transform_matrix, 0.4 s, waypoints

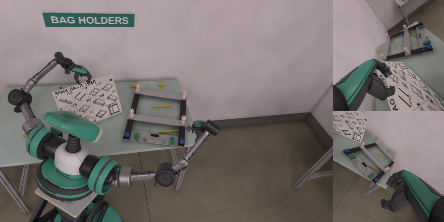R 475 -521 356, 0 1 -100, 83 56 1, 45, tips 15 17 124, 21 76 125, 4 76 125, -13 77 122, -28 79 109. L 516 279 325, 0 0 -100, -79 61 0, 34, tips 14 -23 124, 23 -71 125, 7 -72 125, -10 -40 66, -22 -39 59. Base. Camera -405 -653 1401, 66 24 -72, 45 -89 11
right matrix: -0.565 0.825 0.003 0.475 0.825 0.565 0.006 -0.521 0.003 0.006 -1.000 0.356; gripper: 0.045; thumb: 0.015 0.017 0.124; index: 0.021 0.076 0.125; middle: 0.004 0.076 0.125; ring: -0.013 0.077 0.122; little: -0.028 0.079 0.109
left matrix: -0.612 -0.791 0.002 0.516 -0.791 0.612 0.000 0.279 -0.001 -0.001 -1.000 0.325; gripper: 0.034; thumb: 0.014 -0.023 0.124; index: 0.023 -0.071 0.125; middle: 0.007 -0.072 0.125; ring: -0.010 -0.040 0.066; little: -0.022 -0.039 0.059
base: 0.000 0.000 0.000

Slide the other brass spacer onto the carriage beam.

right matrix: -0.565 0.825 0.002 0.475 0.825 0.565 0.006 -0.522 0.004 0.006 -1.000 0.355
left matrix: -0.612 -0.791 0.002 0.516 -0.791 0.612 0.001 0.278 -0.002 -0.001 -1.000 0.325; thumb: 0.015 -0.023 0.124; little: -0.021 -0.039 0.059
base: 0.002 0.073 -0.098
